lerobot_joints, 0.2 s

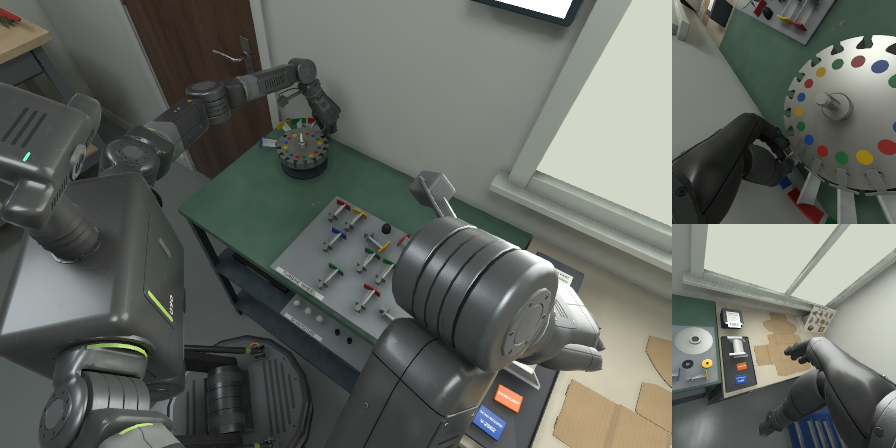R joints 120 45 -71 78 -98 102 -148, 502 -285 541, 0 0 -100, 100 0 0, 96, tips 15 -12 123, 21 106 124, 4 106 125, -13 107 122, -28 104 102. L joints 60 64 -56 42 98 -69 -91, 478 637 80, 5 36 -93, -57 78 27, 1, tips 15 -38 123, 23 -54 125, 6 -54 125, -10 -42 56, -22 -41 51. Torso joints 341. Base. Camera 299 -385 943, 12 58 -80, 98 -22 -1
{"right_j1.pos": 120.2, "right_j2.pos": 44.9, "right_j3.pos": -70.8, "right_j4.pos": 78.5, "right_j5.pos": -98.2, "right_j6.pos": 102.4, "right_j7.pos": -148.2, "right_grip.pos": 100, "right_thumb_x.pos": 14.9, "right_thumb_y.pos": -12.0, "right_thumb_z.pos": 123.1, "right_index_x.pos": 21.1, "right_index_y.pos": 105.6, "right_index_z.pos": 124.2, "right_middle_x.pos": 3.9, "right_middle_y.pos": 106.3, "right_middle_z.pos": 125.3, "right_ring_x.pos": -12.5, "right_ring_y.pos": 106.7, "right_ring_z.pos": 121.6, "right_little_x.pos": -28.1, "right_little_y.pos": 104.4, "right_little_z.pos": 102.2, "left_j1.pos": 60.1, "left_j2.pos": 63.8, "left_j3.pos": -56.3, "left_j4.pos": 41.8, "left_j5.pos": 97.6, "left_j6.pos": -69.0, "left_j7.pos": -90.7, "left_grip.pos": 1, "left_thumb_x.pos": 15.1, "left_thumb_y.pos": -37.9, "left_thumb_z.pos": 123.5, "left_index_x.pos": 22.9, "left_index_y.pos": -54.2, "left_index_z.pos": 124.9, "left_middle_x.pos": 6.0, "left_middle_y.pos": -54.1, "left_middle_z.pos": 124.7, "left_ring_x.pos": -10.3, "left_ring_y.pos": -42.2, "left_ring_z.pos": 56.1, "left_little_x.pos": -21.8, "left_little_y.pos": -41.3, "left_little_z.pos": 51.1, "t1.pos": 341.4, "forward.pos": 0.0, "left.pos": 0.0, "turn_left.pos": 0.0}

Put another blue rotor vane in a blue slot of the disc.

{"right_j1.pos": 120.2, "right_j2.pos": 44.9, "right_j3.pos": -70.8, "right_j4.pos": 78.5, "right_j5.pos": -98.2, "right_j6.pos": 102.4, "right_j7.pos": -148.2, "right_grip.pos": 100, "right_thumb_x.pos": 14.9, "right_thumb_y.pos": -12.0, "right_thumb_z.pos": 123.1, "right_index_x.pos": 21.1, "right_index_y.pos": 105.6, "right_index_z.pos": 124.3, "right_middle_x.pos": 3.9, "right_middle_y.pos": 106.3, "right_middle_z.pos": 125.3, "right_ring_x.pos": -12.6, "right_ring_y.pos": 106.7, "right_ring_z.pos": 121.6, "right_little_x.pos": -28.2, "right_little_y.pos": 104.3, "right_little_z.pos": 102.2, "left_j1.pos": 60.0, "left_j2.pos": 63.8, "left_j3.pos": -56.3, "left_j4.pos": 41.8, "left_j5.pos": 97.6, "left_j6.pos": -68.9, "left_j7.pos": -90.8, "left_grip.pos": 0, "left_thumb_x.pos": 15.1, "left_thumb_y.pos": -36.9, "left_thumb_z.pos": 123.5, "left_index_x.pos": 22.9, "left_index_y.pos": -55.2, "left_index_z.pos": 124.9, "left_middle_x.pos": 6.0, "left_middle_y.pos": -55.1, "left_middle_z.pos": 124.7, "left_ring_x.pos": -10.3, "left_ring_y.pos": -41.2, "left_ring_z.pos": 56.1, "left_little_x.pos": -21.3, "left_little_y.pos": -40.9, "left_little_z.pos": 51.4, "t1.pos": 341.5, "forward.pos": 0.0, "left.pos": 0.0, "turn_left.pos": 0.0}
